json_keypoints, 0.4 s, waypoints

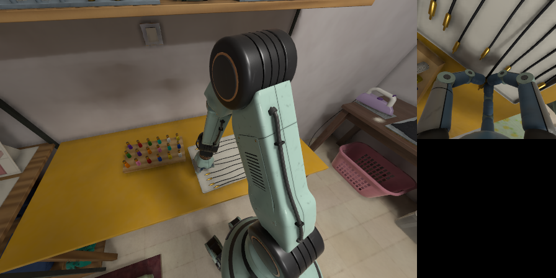R 371 -17 50, 19 5 -98, -98 11 -18, 4, tips 0 -11 132, 8 6 132, -5 8 132. Base. Head -34 49. Camera 38 166 713, 55 -37 -75, -56 -83 0
{"arm": {"points": [348.8, -23.3, 167.4, 383.1, -18.6, 51.9, 359.2, -15.9, 47.5], "thumb": [0.0, -11.3, 131.5], "index": [8.1, 5.9, 131.5], "middle": [-5.2, 7.6, 131.6]}, "base": [0.0, 0.0, 0.000], "head": [-0.594, 0.852]}

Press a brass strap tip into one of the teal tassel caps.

{"arm": {"points": [338.0, 59.8, 210.4, 403.3, 62.4, 109.2, 387.1, 54.6, 100.6], "thumb": [0.0, 1.2, 123.7], "index": [-6.4, -3.6, 118.7], "middle": [7.8, -3.9, 118.8]}, "head": [-0.593, 0.851]}
